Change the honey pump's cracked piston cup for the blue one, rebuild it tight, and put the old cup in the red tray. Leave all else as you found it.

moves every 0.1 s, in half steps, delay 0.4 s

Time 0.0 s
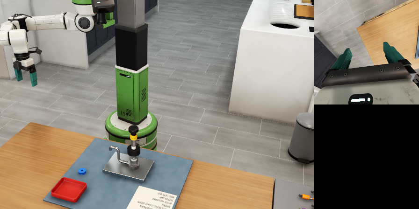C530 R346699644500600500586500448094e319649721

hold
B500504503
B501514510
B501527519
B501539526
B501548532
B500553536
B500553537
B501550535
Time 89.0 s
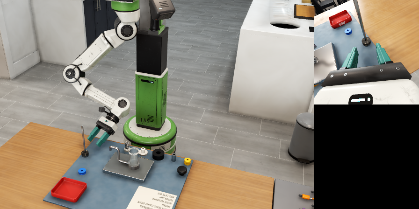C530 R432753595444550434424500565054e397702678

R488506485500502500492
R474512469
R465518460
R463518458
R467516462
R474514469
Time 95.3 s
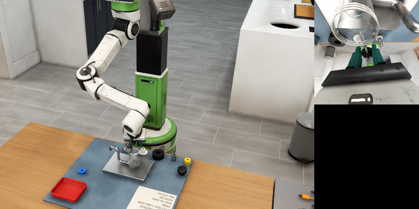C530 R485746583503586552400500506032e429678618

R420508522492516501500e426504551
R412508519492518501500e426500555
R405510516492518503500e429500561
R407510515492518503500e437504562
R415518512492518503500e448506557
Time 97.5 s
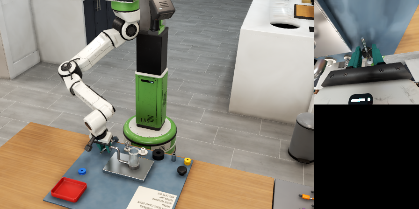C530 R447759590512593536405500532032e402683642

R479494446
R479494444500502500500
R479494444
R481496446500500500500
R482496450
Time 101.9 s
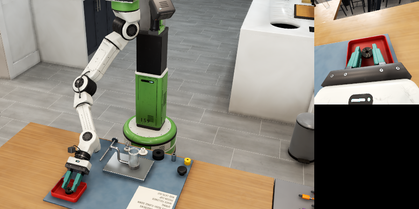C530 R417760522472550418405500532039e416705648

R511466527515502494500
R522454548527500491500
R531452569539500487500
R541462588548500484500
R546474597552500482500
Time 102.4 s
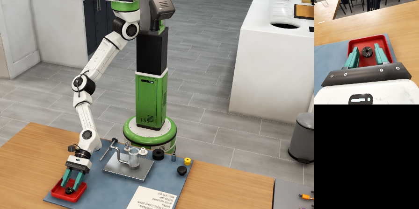C530 R417757524472553420405500533046e415704649

R547490601554500481500
R547502601556500481500
R547508601556500481500
R547508603554500481500
R547506603554500481500
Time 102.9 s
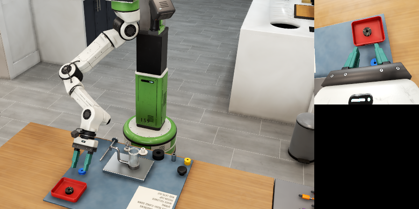C530 R427748544481581445405500532046e400690651

R547504601554500481500e498482486
R547504601554500481500e502486486
R544502599554500481500
R541506592548500484500
R536512580541500487500
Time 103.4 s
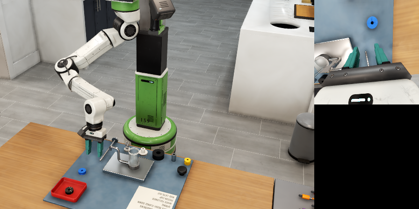C530 R438750571496599489405500532046e396682650

R525524555525500491500
R514532531
R505524511504502500500
hold
R502500500500500500500
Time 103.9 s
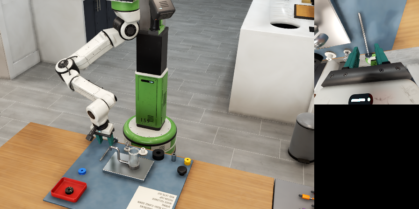C530 R449752594510595530405500531046e397682648

hold
R500500500
hold
hold
hold
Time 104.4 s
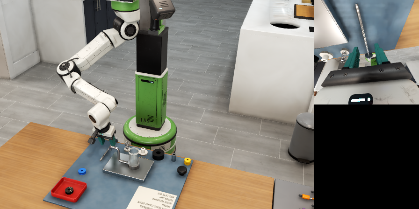C530 R450756597511594532405500532046e398685649

R500512500500500500482
R502526500
R502532500
R500528500500502500500
hold
R500504500
R500500500
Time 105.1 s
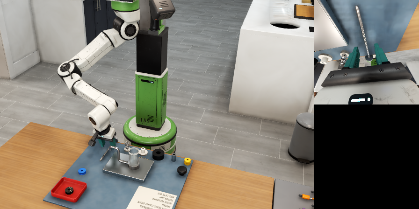C530 R450760596511594532405500532041e399686649

hold
hold
hold
hold
R500500500500500500472
hold
hold
R500498502
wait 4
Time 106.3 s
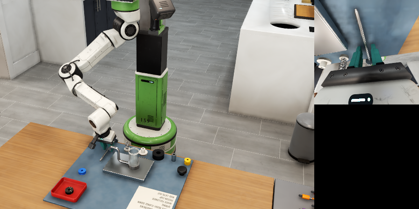C530 R450763596511594532406500533028e400688649

hold
hold
R500488500
R500468498
R493452495488502503500
R483446490473506509500e463474531
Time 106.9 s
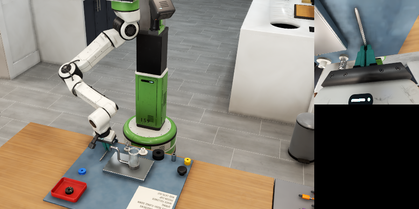C530 R450763597511594532405500533007e400688650

R474452487460510515500
R472464485454512518500
R472472483452512520500
R470474484452512522500
R470476484455512524500
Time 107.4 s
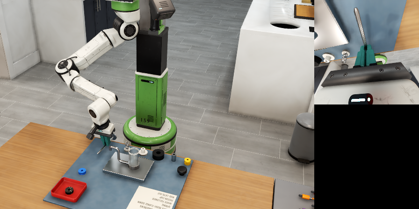C530 R447753595507598519407500535007e396685653

R470478484455512524500
R470478484453512526500
R468478486453514528500
R468480486455514528500
R468482486455512528500
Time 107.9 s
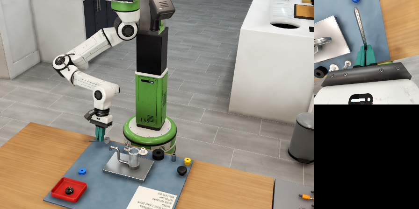C530 R440746591488596477411500546007e389685666

R466482488455512530500
R466482488456512532500
R469488490458512533500
R469492492458512533500
R475506493465510528500
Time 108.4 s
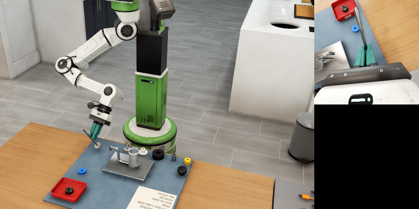C530 R431741587462573443417500556007e390690674

R485526496476506521500
R492534497487504512500
R496526500495502505500
R498514500
hold
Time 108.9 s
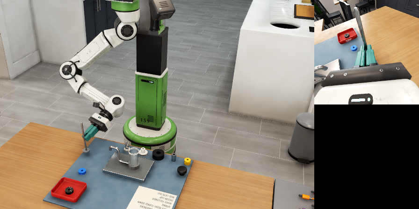C530 R424741585440536429423500564007e394697675

hold
R502500500500500500540
R502500500500500500540
R502500500500500498540
R500500502500500498540
R500500502500500500540
R500498500500500500537
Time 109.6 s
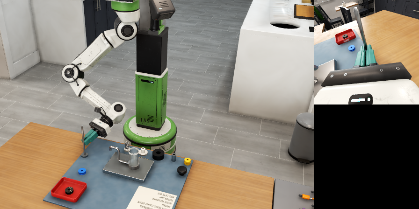C530 R423746584438531428424499565007e397700674

hold
hold
hold
hold
hold
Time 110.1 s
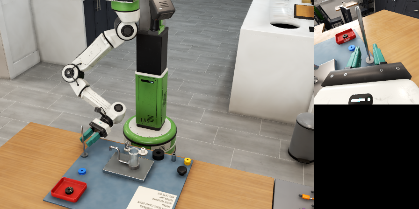C530 R423746584438532428424500565045e397700675

hold
hold
hold
R502498504
R514492512
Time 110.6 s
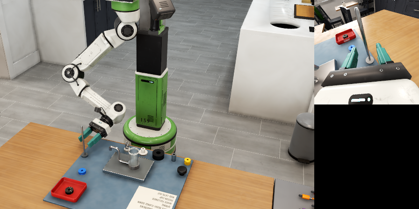C530 R423745584438532428424500565055e397700675

R527486521502498498500
R544476511507492495500
R553470491515486490500
R559476475518480486500
R556490467518480486500
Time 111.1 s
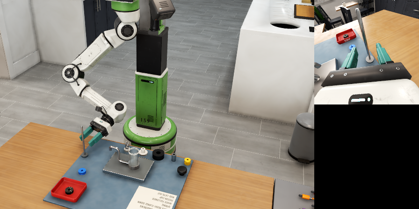C530 R426744587439532428424500565055e397700675

R535508457515484490500
R506524449509490495500e506498479
R476538438
R461548430
R455550427
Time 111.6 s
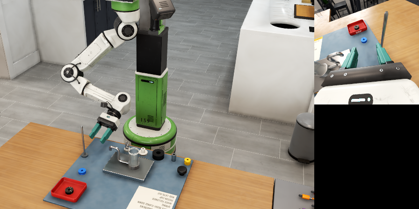C530 R439740582453547426416500554055e397698670

R455546431
R465536444
R475526463
R488514481
hold
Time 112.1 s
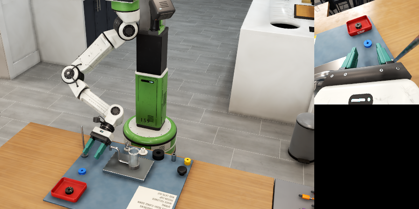C530 R430752563455550426414499551055e399698662

hold
hold
hold
hold
hold
R491508491500500500491
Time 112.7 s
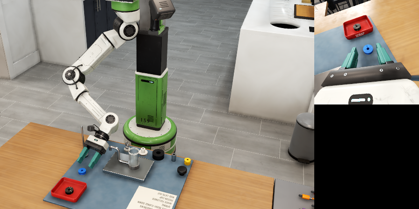C530 R427756557456550426414500551055e401698660

R484518482
R483524478
R487520479
R492512487
hold
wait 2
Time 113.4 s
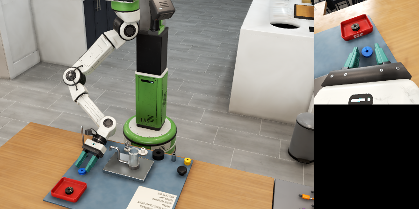C530 R424760554455550426414500551046e402698658

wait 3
R500500500500500500460
R500500500500500500460
R500498500500500500460
hold
R500498500500500500460
R500500500500500500467
hold
hold
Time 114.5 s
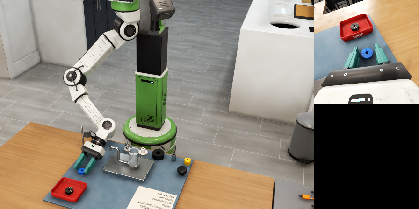C530 R424761553456550426414500551042e403698657

R500488502
R500468502
R500442500500500498500
R500416498
R500402500
